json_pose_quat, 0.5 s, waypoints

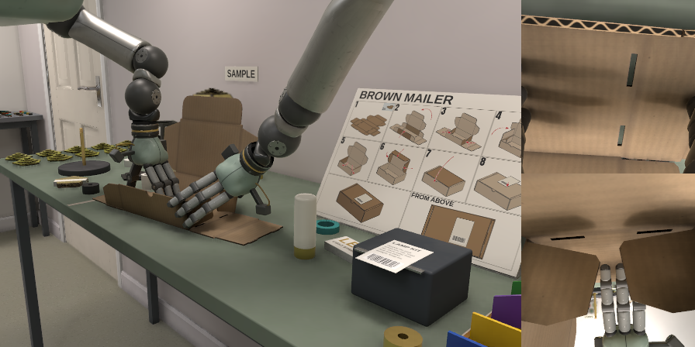R 374 -119 38, 5 74 -67, -100 6 0, 126, tips 0 -87 137, 23 79 143, 0 88 137, -23 95 134. L 370 65 17, 0 0 -100, 6 100 0, 126, tips 0 76 145, 23 -74 147, 0 -74 146, -23 -74 146. Base. Camera -326 -730 322, 80 56 -23, 57 -82 0
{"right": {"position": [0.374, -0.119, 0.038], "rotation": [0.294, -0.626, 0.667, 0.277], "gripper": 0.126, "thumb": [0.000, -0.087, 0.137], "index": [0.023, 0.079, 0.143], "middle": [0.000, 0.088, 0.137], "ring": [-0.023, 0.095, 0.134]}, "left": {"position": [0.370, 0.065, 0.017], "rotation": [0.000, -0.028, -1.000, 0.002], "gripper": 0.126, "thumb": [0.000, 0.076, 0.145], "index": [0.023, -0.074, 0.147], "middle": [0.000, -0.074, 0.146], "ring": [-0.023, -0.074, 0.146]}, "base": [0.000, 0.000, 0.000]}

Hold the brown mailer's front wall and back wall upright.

{"right": {"position": [0.372, -0.117, 0.039], "rotation": [0.293, -0.626, 0.667, 0.278], "gripper": 0.115, "thumb": [0.000, -0.060, 0.148], "index": [0.023, 0.049, 0.151], "middle": [0.000, 0.067, 0.148], "ring": [-0.023, 0.074, 0.144]}, "left": {"position": [0.370, 0.067, 0.005], "rotation": [0.000, -0.026, -1.000, -0.006], "gripper": 0.117, "thumb": [0.000, 0.063, 0.150], "index": [0.023, -0.070, 0.148], "middle": [0.000, -0.069, 0.148], "ring": [-0.023, -0.070, 0.148]}}
